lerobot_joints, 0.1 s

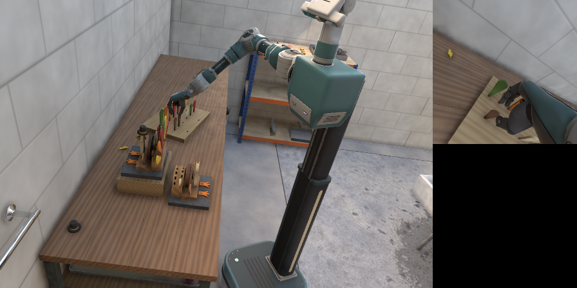R joints 84 93 -124 97 28 -35 91, 392 -574 130, 3 -3 -100, 74 -68 4, 26, tips 15 26 125, 24 67 126, 7 68 125, -10 41 66, -21 39 59. Torso joints 863. Base. Camera 859 897 960, -37 -75 -54, -92 36 13
{"j1.pos": 83.5, "j2.pos": 93.4, "j3.pos": -124.1, "j4.pos": 96.7, "j5.pos": 28.3, "j6.pos": -34.5, "j7.pos": 91.4, "grip.pos": 27, "thumb_x.pos": 14.9, "thumb_y.pos": 26.0, "thumb_z.pos": 124.7, "index_x.pos": 23.6, "index_y.pos": 67.1, "index_z.pos": 125.6, "middle_x.pos": 6.6, "middle_y.pos": 67.7, "middle_z.pos": 125.3, "ring_x.pos": -9.7, "ring_y.pos": 40.5, "ring_z.pos": 66.2, "little_x.pos": -21.1, "little_y.pos": 39.2, "little_z.pos": 59.4, "t1.pos": 862.6, "forward.pos": 0.0, "left.pos": 0.0, "turn_left.pos": 0.0}

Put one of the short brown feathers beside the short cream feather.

{"j1.pos": 82.4, "j2.pos": 91.6, "j3.pos": -125.5, "j4.pos": 95.2, "j5.pos": 25.8, "j6.pos": -33.3, "j7.pos": 95.4, "grip.pos": 27, "thumb_x.pos": 15.0, "thumb_y.pos": 26.0, "thumb_z.pos": 124.7, "index_x.pos": 23.5, "index_y.pos": 67.1, "index_z.pos": 125.6, "middle_x.pos": 6.5, "middle_y.pos": 67.7, "middle_z.pos": 125.2, "ring_x.pos": -9.7, "ring_y.pos": 40.5, "ring_z.pos": 66.4, "little_x.pos": -20.9, "little_y.pos": 39.3, "little_z.pos": 59.5, "t1.pos": 862.5, "forward.pos": 0.1, "left.pos": 0.0, "turn_left.pos": 0.0}
